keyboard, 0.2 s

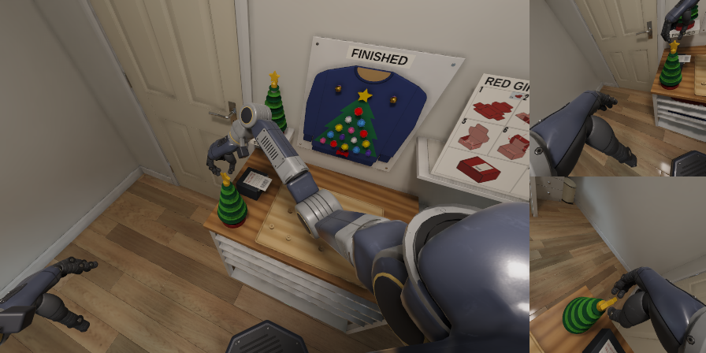R -137 546 481, 1 100 0, -100 1 3, 24, tips 15 28 124, 24 66 125, 7 67 125, -10 40 66, -21 39 59. L -363 489 99, 24 97 9, 37 0 -93, 96, tips 15 12 123, 21 -106 124, 4 -106 125, -13 -107 122, -28 -104 102. Base. Head -22 50. Camera 855, 0 77 64, 100 0 0

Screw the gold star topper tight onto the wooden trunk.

R> q20
